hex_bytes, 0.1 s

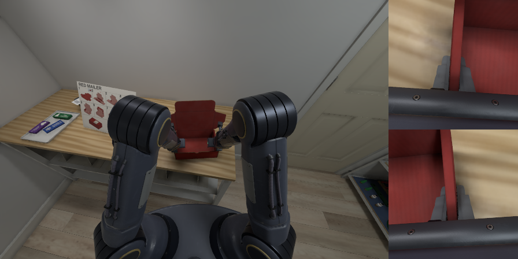R 124 645 450, -3 87 49, 100 0 5, 10. L -106 646 441, -2 87 49, 100 0 5, 9. Base. Head 0 49. Camera 669, 0 75 66, 100 0 0

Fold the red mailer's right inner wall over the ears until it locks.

7F28098197FA8017FBED7800800800800800800F5E800800800800800
